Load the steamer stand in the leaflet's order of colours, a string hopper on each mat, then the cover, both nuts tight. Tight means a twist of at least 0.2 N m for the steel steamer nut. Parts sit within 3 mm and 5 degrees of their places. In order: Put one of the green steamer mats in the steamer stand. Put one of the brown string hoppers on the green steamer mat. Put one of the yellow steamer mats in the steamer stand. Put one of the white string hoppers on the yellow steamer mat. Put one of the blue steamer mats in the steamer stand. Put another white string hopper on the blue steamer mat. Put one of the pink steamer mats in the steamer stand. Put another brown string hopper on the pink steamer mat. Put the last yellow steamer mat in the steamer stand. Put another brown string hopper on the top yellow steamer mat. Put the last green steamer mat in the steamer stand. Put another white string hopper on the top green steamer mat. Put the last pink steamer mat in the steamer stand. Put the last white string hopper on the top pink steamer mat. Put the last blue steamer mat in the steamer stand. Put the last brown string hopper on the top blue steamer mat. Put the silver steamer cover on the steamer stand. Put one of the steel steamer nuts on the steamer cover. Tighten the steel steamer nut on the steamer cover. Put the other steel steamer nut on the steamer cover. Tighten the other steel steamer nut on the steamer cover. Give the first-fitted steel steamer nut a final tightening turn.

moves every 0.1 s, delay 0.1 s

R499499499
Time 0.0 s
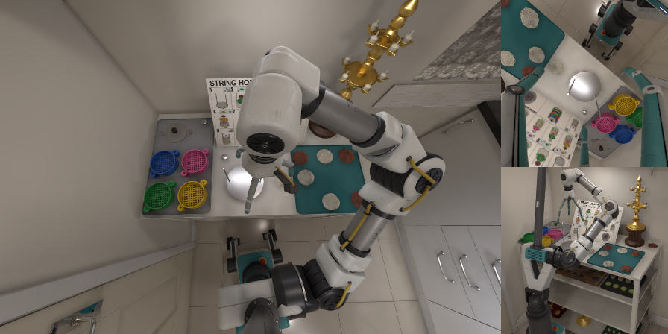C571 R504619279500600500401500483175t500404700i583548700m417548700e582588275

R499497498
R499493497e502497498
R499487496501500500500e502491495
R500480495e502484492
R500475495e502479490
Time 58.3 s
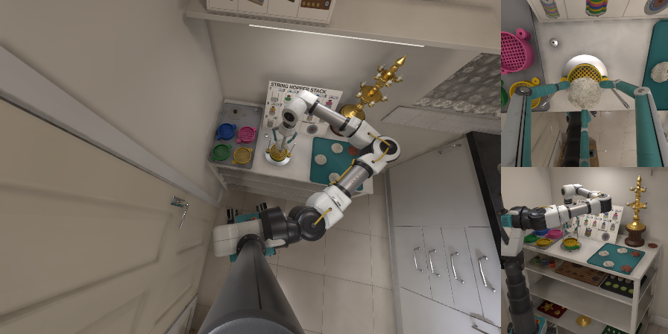C571 R541718358500600499574500433069t500460699i535520699m464521699e617645312

R499544498
R499534498
R499524499
R499517499
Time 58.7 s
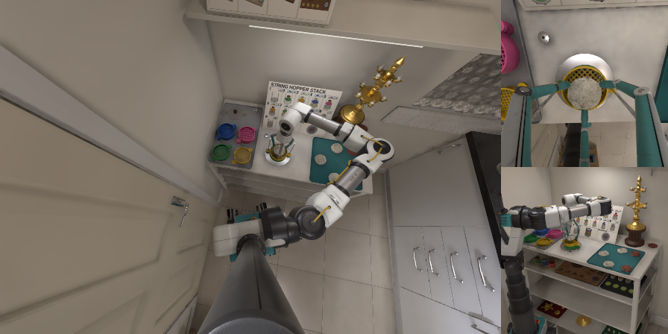C571 R541735358500600500574500433069t500460699i535520699m464521699e617650313

hold
R499504499t500505499i493496499m507495499
Rt500502500i498499500m502498500
Rt500499500i501500500m500501500
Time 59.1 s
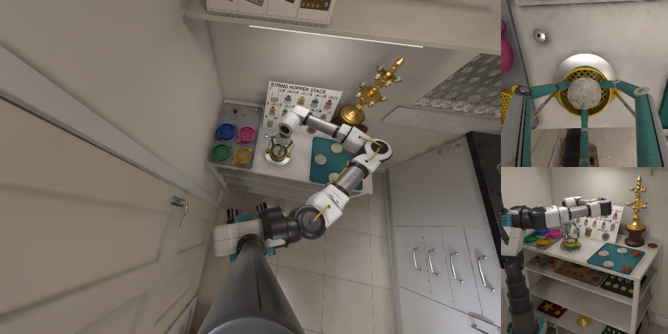C571 R541739358500600500574500433069t500460699i535521699m464521699e617652313

Rt500499500i501501500m499501500
Rt500498500i502501500m498501500
Rt500498500i502501500m498501500
hold
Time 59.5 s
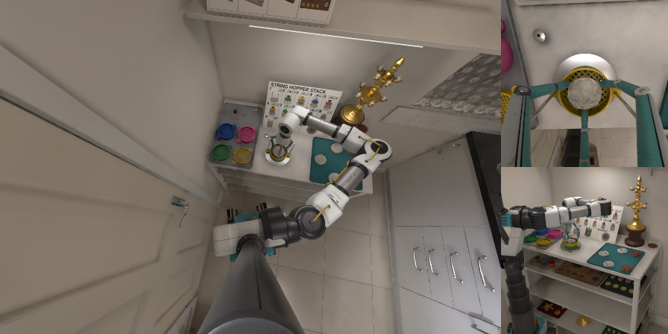C571 R541739358500600500574500433073t500458699i537522699m462522700e617652314

hold
Rt500499500
hold
Ri502501500
Rt500499500
hold
Rt500498500
Ri502501500
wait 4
Ri502502500
Rt500501500i499500500m501499500
Rt500504499i494497499m506496499
Rt500504500
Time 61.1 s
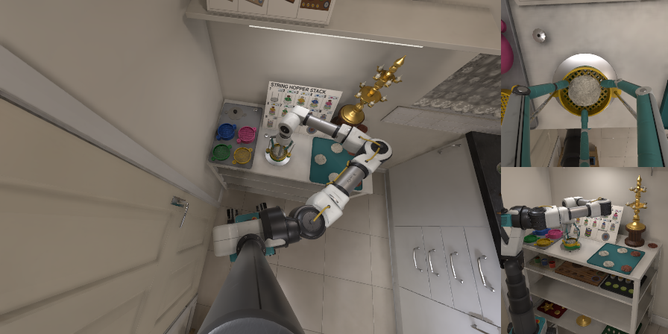C571 R541739358500600500574500433075t500457699i538522699m462522700e617652314

Rt500505500i495497500m505497500
R499499499t500499501i502501501m498501501
R499500499
hold
hold
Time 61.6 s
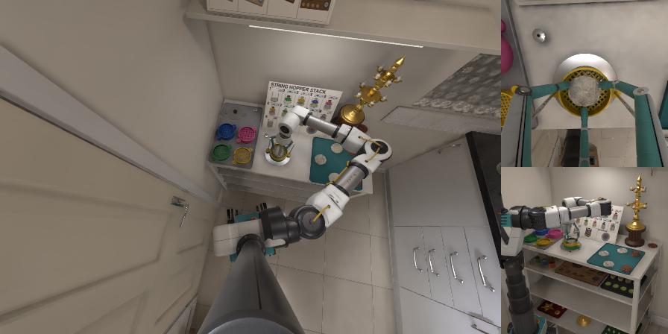C571 R541739358500600500574500433068t500459700i535520699m465520700e617652314

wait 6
R499498499
R500497499
hold
hold
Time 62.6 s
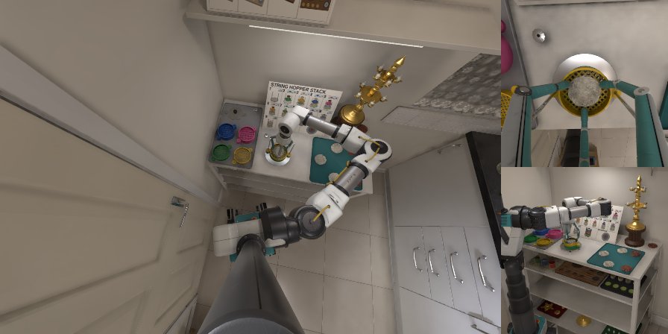C571 R541739358500600500574500433069t500459700i535521699m465520700e617652314

R499500499
R499502499
hold
hold
hold
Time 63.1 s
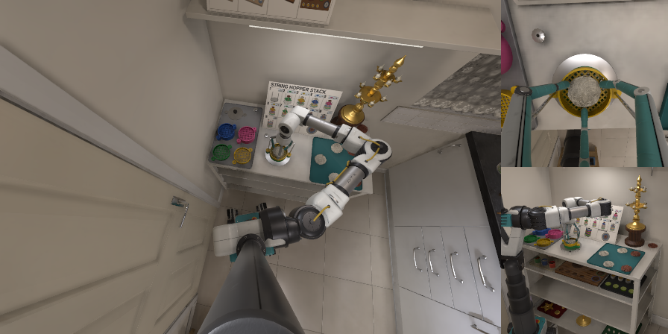C571 R541740358500600500574500433069t500459700i535521699m465520700e617652313

Rt500502500i498499500m502499500
Rt500505499i494496499m506496499
hold
Rt500505499i495497499m506497499
R499500498i496498500
R499500497t500502500m503499500
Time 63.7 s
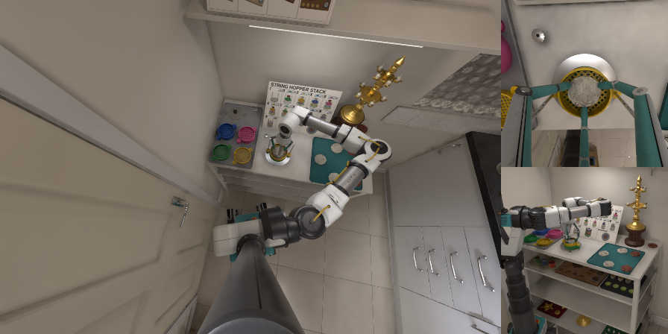C571 R541740358500600500574500433061t500463699i532518699m468518699e617652314

R499500496t500501500i498499500m502499500
Ri499499500m501499500
Rt500500501i499500500
Rt500498500i501501500m498501500
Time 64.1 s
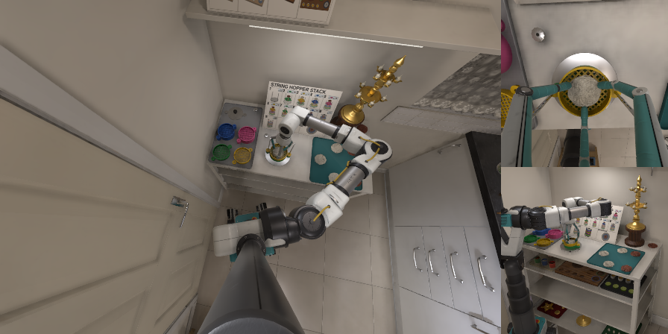C571 R541740358500600500574501433061t500463699i532518699m469518699e617652313

Rt500497500i503502500m496502500
Rt500496500i503502500m496503500
Ri503502501
Rt500498501
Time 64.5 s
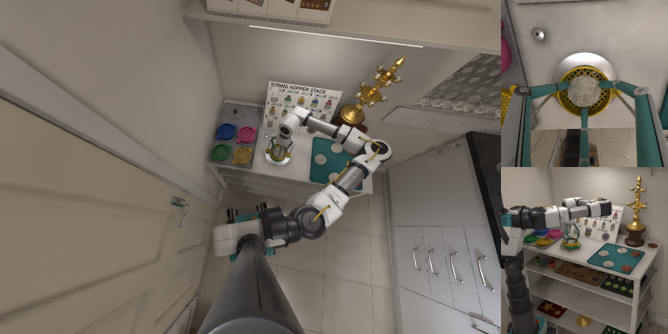C571 R541740358500600500574500433069t500459699i535520699m465520699e617652313

R499497499
R499494499
R499493499t500501500
hold
hold
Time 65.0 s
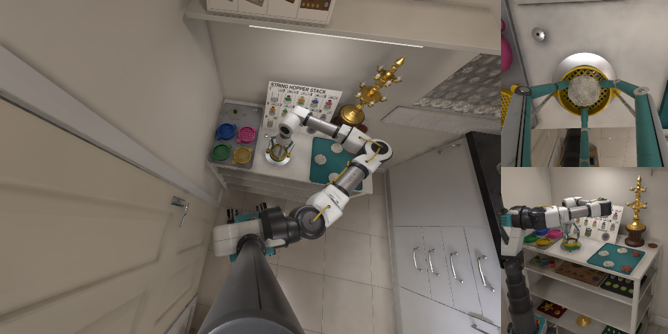C571 R541739358500600500574500433071t500458700i537521700m465521699e617652313

hold
hold
R499491499
R500482499
R499469499
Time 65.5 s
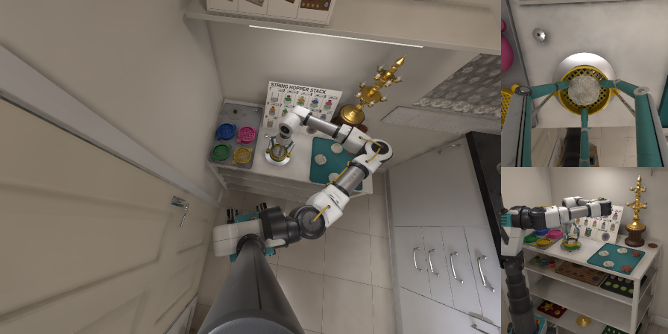C571 R541738358500600500574500433071t500458700i537521700m465521699e617652313

R499459499
R499447499
R499438498
R499431499e500477497
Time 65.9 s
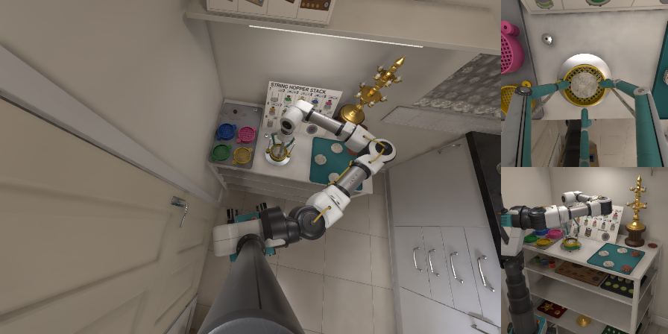C571 R541727358499600500574501433071t500458700i537521700m465521699e618648312

R498431499t500497499i502501499m497501500
R493441501500498500500t500492499i506504499m492504500
R485455505500496500500t500487500i511507500m488507501
R472476511500492499500t500485500i514508500m486508500
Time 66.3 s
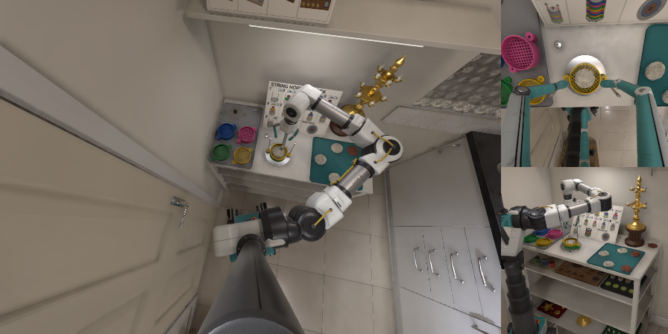C571 R541705358499600501574501433078t500455699i539522699m461522699e617641312

R460494517500488499500t500484500i515508500m486508500
R449509522499484499500
R443518525500483500500
R439522527500482500500i501501500e453504537
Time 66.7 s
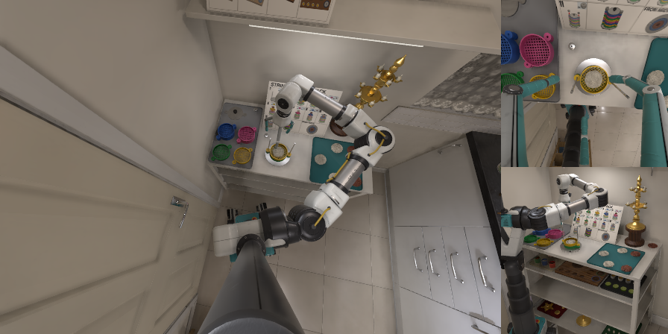C571 R530701363500600500581500442117t500435699i556532699m444532700e607638321

R439523527501482500500e449504535
R438523527501481500500
R439524527501481500500
R438523527501481501500
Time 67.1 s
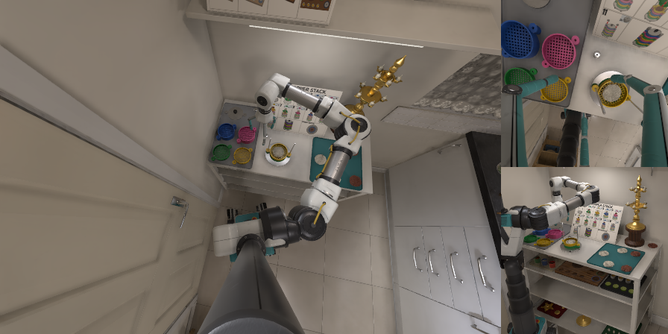C571 R511709372501600499592499460120t500434699i557533699m443533700e590639333

R439523527501482501500
R439523527501482501500
R439523527501482501500
R439523527501481500500
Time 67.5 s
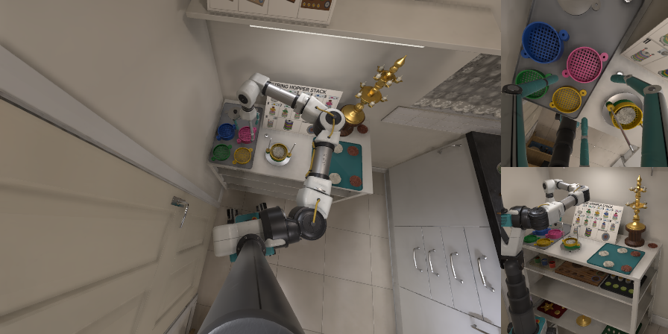C571 R492716381500600499598500480120t500434699i557533699m443533700e571643342

R439523526501481500500
R439524526501482500500
R441525525501483501500
R450527522502485501500
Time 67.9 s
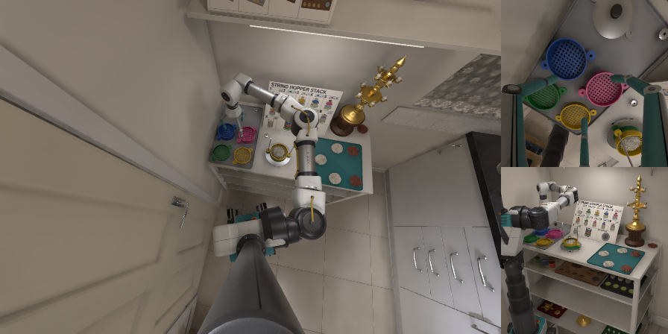C571 R473724390501600499600499501120t500434699i557533699m443533700e549648346

R461528516502488501500
R475527510502492500500
R486525505
R494517502
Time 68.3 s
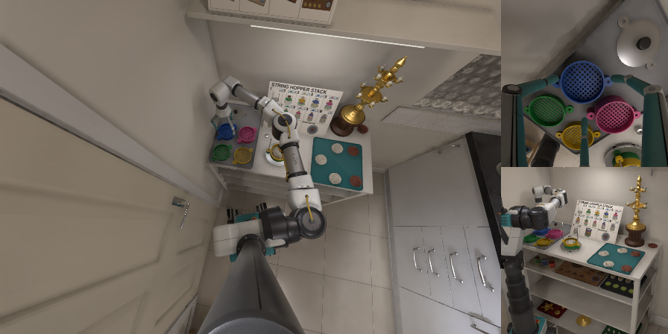C571 R459733396500600499599500515120t500434699i557533699m443533700e532654345

hold
hold
hold
hold
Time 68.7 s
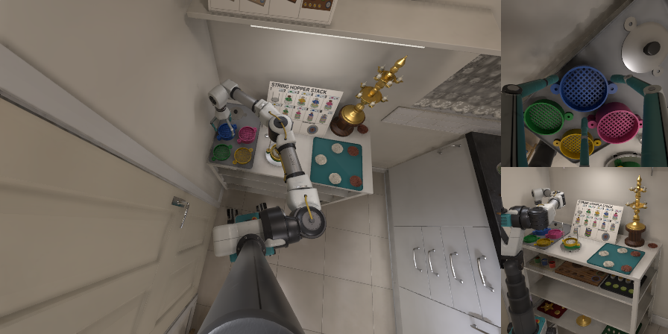C571 R458738397500600500599500517120t500434699i557533699m443533700e529656344

R500500499
R499502499
R499504498500499500500
R498505498
R499505498
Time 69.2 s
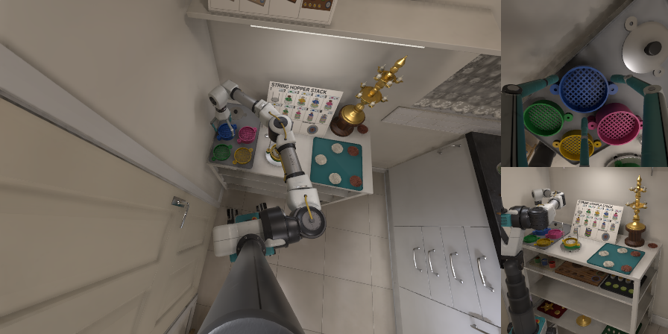C571 R458739397500600500599500517120t500434699i557533699m443533700e529657344

R499505499
R499505499
R499506499
R499506498
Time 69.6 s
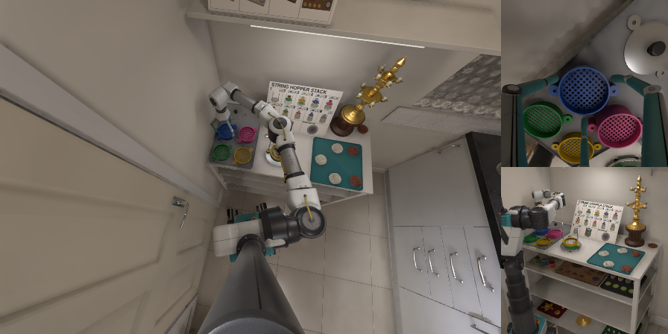C571 R457741397500600500598500518120t500434699i557533699m443533700e529658344

R500506498
R500504498
hold
R499500499
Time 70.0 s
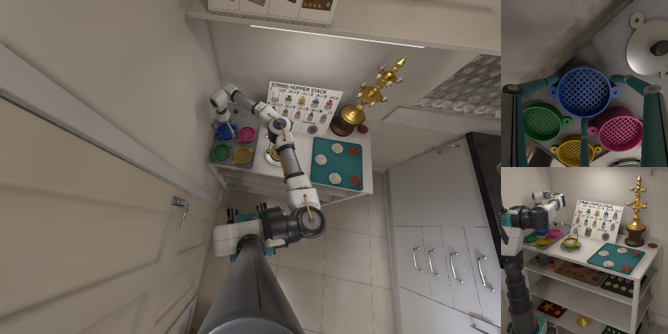C571 R457743397500600500598500518120t500434699i557533699m443533700e529659344

Rt500503500i497499500m502499500
Rt500509500i493496500m507496500
Rt500502500i498499500m502499500
Rt500509500i489494500m511494500
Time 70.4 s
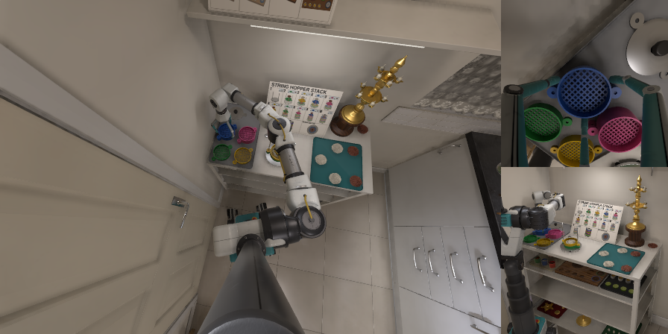C571 R457743397500600500598500518110t500440699i553531699m447531700e529659344

Rt500518500i478487499m523487499
Rt500528498i466480496m535480496
Rt500527497i466480495m535479495
Rm534479495
Rm534478495
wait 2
R500491498
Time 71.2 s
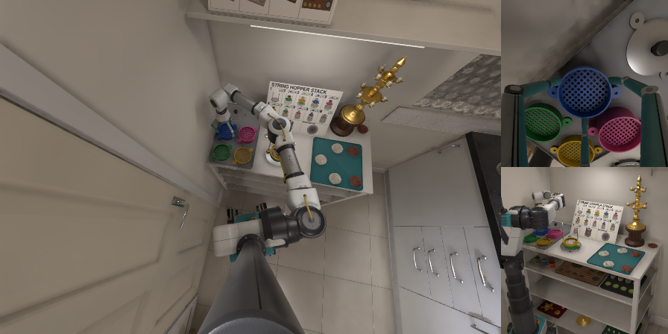C571 R457743397500600500598500518105t500442699i550530699m449531700e529659344

R500482498
R504468496500502500500
R510457493500504500500
R523451488500507500500
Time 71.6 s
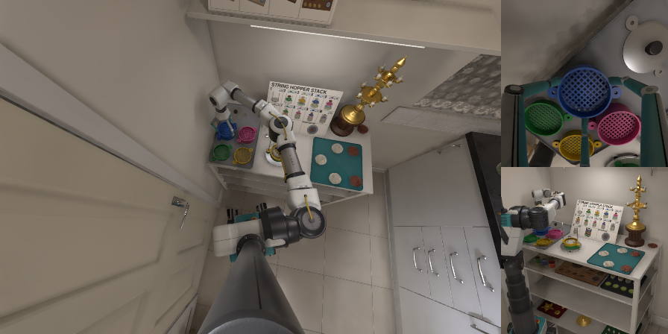C571 R458737397500600500599500517105t500442699i550530699m449531700e530657344

R535451482500511500500
R544455478500513500500
R549458475499515500500
R551459474499516500500e559477495
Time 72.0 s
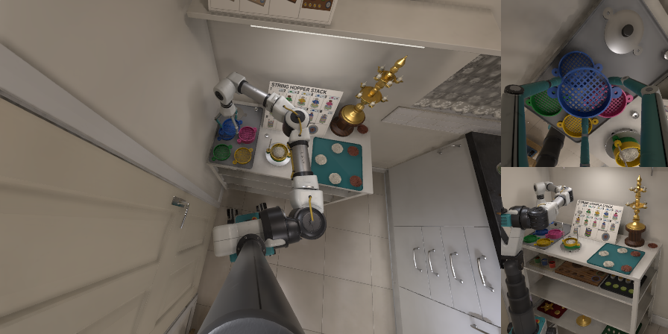C571 R467724393500600501600500507105t500442699i550530699m449531700e544648346

R551460474499516500500e558477492
R552461474499516500500
R552462473499516499500
R553464473499517499500
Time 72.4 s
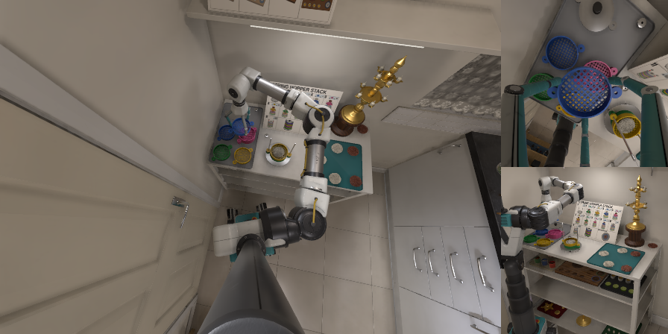C571 R486710384499600501599501487105t500443699i550530699m449531700e563641343

R554468472499517499500
R556473471499518500500t500525498i466481495m533477495
R558477471499518500500
R559482470499519500500
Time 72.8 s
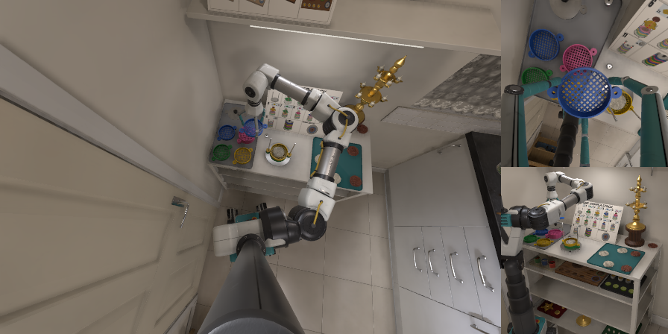C571 R504700376499600501595501468105t500442699i550530699m448530700e581636337

R560487470499519499500
R561492469499519499500
R561496469499519499500e554505460
R558499470499518499500e551505458
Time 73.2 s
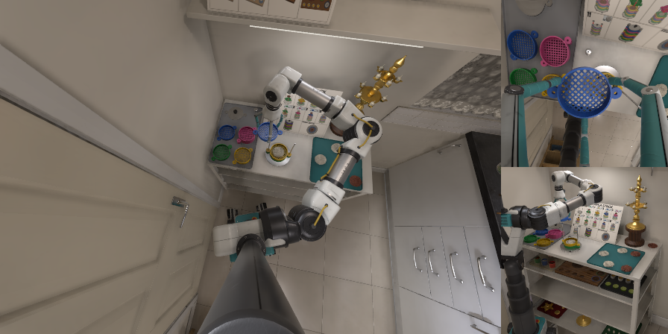C571 R523697366499600501586501448105t500442699i550531699m448530700e600636327

R553502473499517499500
R539506479499512500500
R525509486500508500500i468480495m534479495
R512508492
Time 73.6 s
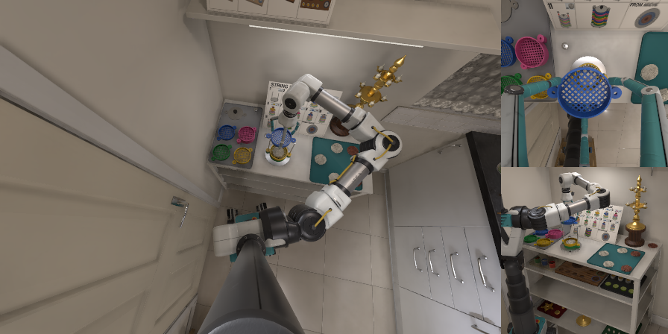C571 R539697359499600500575501434105t500442699i550531699m448530700e614638315

R504504496500502499500
hold
hold
R499499499
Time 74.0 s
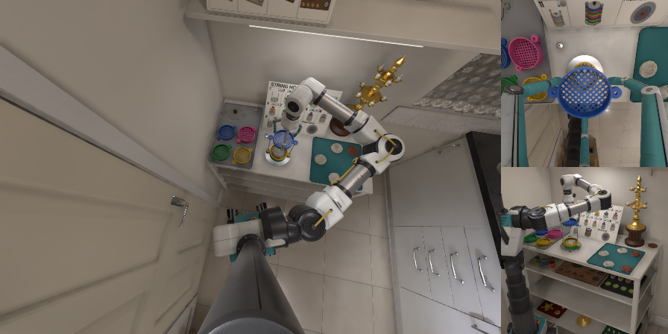C571 R541699358500600500574501432105t500442699i550530699m449530700e616639312

hold
R499500499
R498502499500499500500
R498504499
R498505499
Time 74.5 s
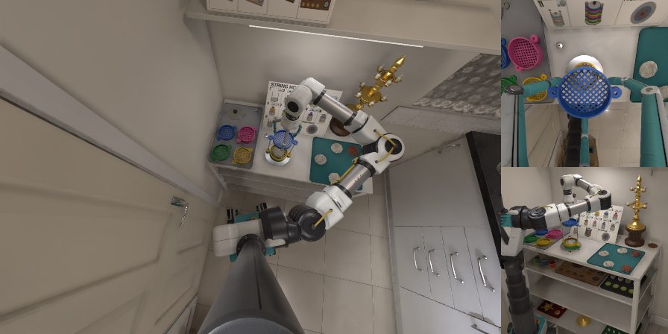C571 R541700358500600500574500433105t500442699i550530699m449530700e616639312

R499505499
R499506499
R499506499
R499506499
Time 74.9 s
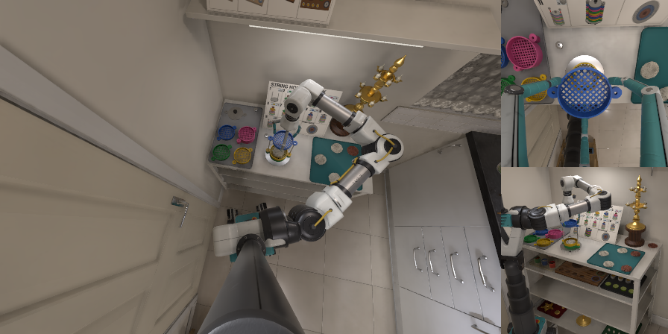C571 R541702358500600500574500433105t500442699i550530699m449530700e616640312

R499504499
hold
hold
hold
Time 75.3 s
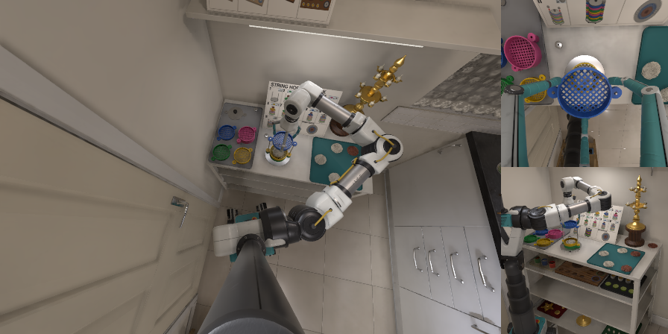C571 R541704358500600500574500433105t500442699i550530699m449530700e617641312

R499506498
R499515498
R499527498
R499536499
R499542499
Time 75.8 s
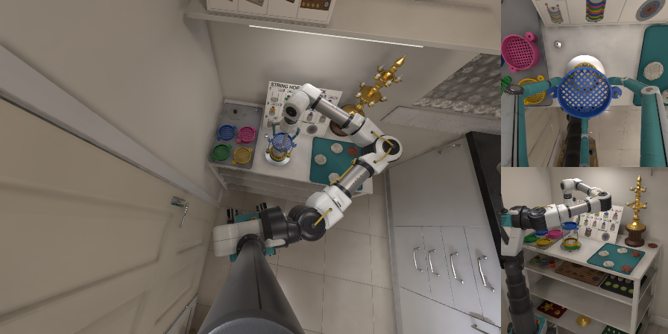C571 R541708358500600500574500433105t500442699i550530699m449530700e617642312

R499544499
R499545498e503513498
R499544498
R499537498
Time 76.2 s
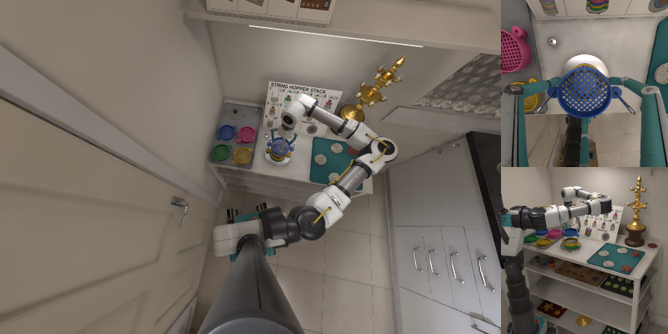C571 R541722358500600500574500433105t500442699i550530699m449530700e617647313

R499529499
R500520499
R499514499
R499508498
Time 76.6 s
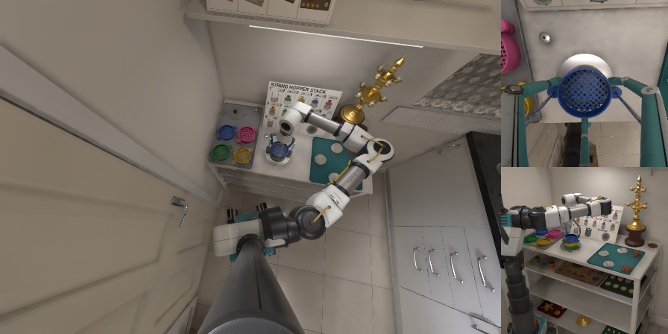C571 R541734358500600500574500433105t500442699i550530699m449530700e617650313

R499503499t500519499i476484497m526484497
Rt500506500i492495500m509495500
Rt500499500i500501500m499500500
Rt500499500i501501500m499500500
Rt500499500i501501500m499501500
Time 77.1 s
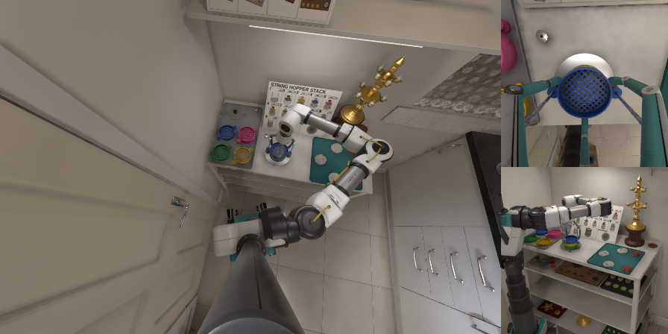C571 R541736358500600500574500433108t500441699i551531699m447531699e617651313

Rt500498500i502501500m499501500
Rt500494500i505502500m496502500
Ri504501500m496502500
Rt500497500m498501500
Rm501499500
Rt500501501
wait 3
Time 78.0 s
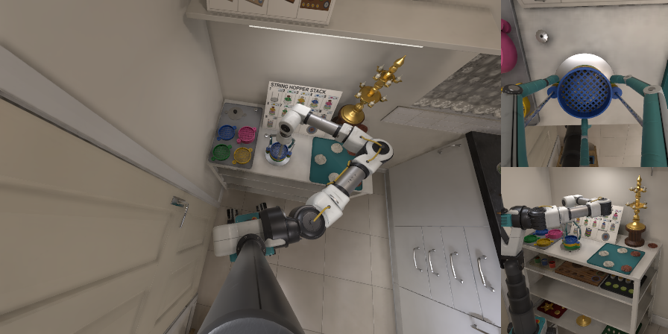C571 R541736358500600500574500433118t500435699i556533699m444533699e617651313

R499491499
R499482498
R499469498
R499460498
R499448499
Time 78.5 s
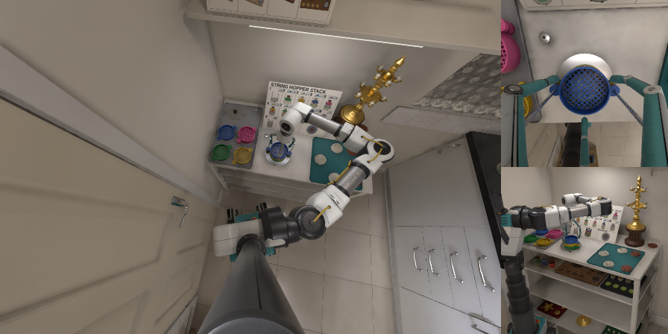C571 R541732358500600500574500433117t500435700i556533699m444533699e617650313

R499438499e502480496
R500434499e500477497
R501435498t500502500i497498500m502498500
R509450497t500508500i492495500m507495500
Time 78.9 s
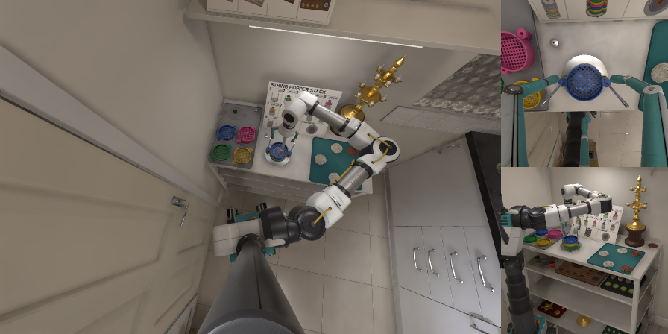C571 R541714358499600501574501433117t500435700i556533699m444533699e617644312

R518467496500502500500t500511500i489493500m510494500
R532491494499503500500t500511500i489494500m511494500
R543511493500504500500t500501500i498499500m502499500
R553526491500505499500t500508499i490494499m510494499
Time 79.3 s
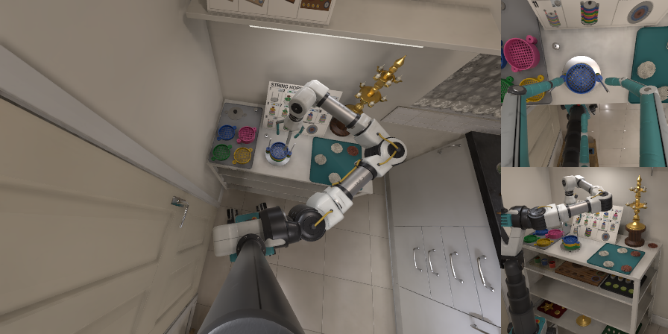C571 R547701357499600501573501432093t500447700i545526699m454526699e620641308

R558533491500505499500t500502500i498498500m502499500
R560535490500506499500t500505500i498499500m503499500
R561536490500506500500
R561536490500506500500
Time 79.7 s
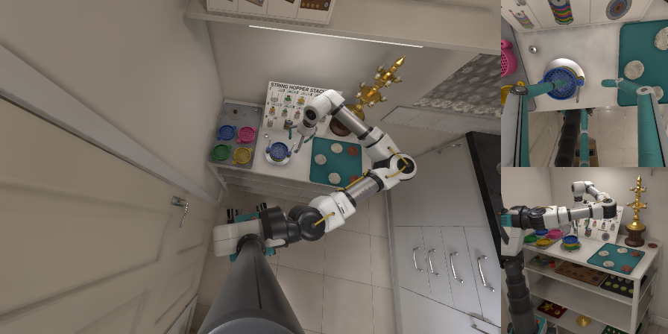C571 R564711355500600500569500428083t500451700i540523699m459524699e629647295

R561536490500506500500
R561536490500505499500
R561536490500505499500
R561537490500505499500
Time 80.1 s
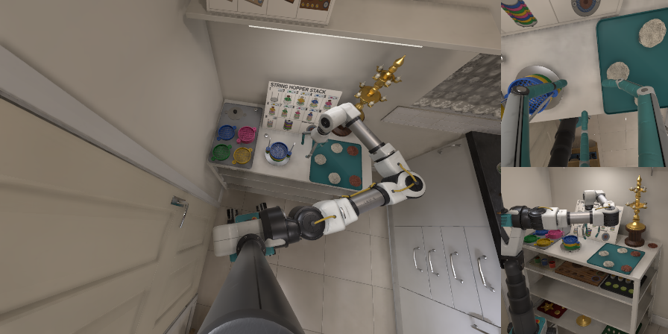C571 R584723353499600500564500424082t500453700i540524699m459524699e635651280

R558537490500506499500
R549537491
R538536493501504499500
R524532495
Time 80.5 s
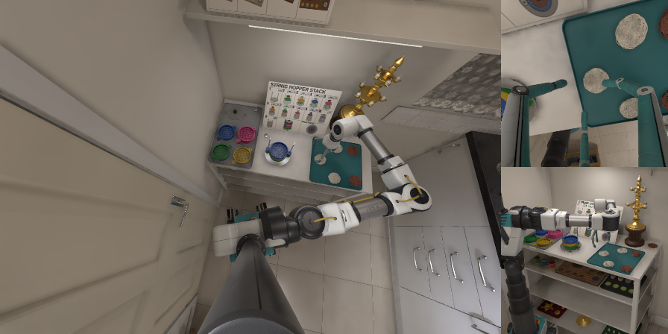C571 R603735350500600499560500420082t500453700i540524699m459524699e638653269

R513527497
R505517498
hold
hold
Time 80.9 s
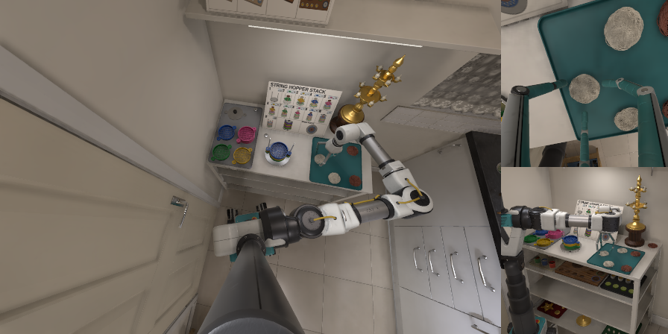C571 R609745349500600500558500419082t500453700i540524699m459524699e638654267

hold
R499499499
hold
R499500499
R498502499
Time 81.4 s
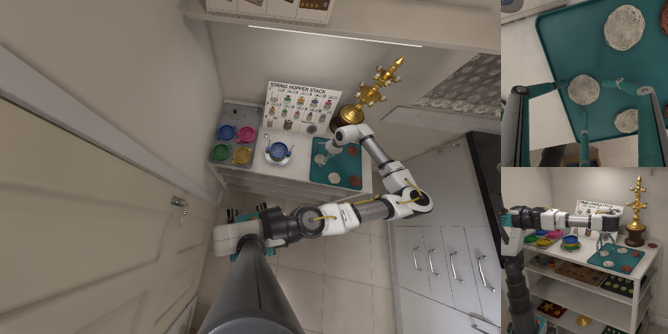C571 R609746349500600500558500419082t500453700i540524699m459524699e638654267

R498504499
R498505500
R499505499
R499505499
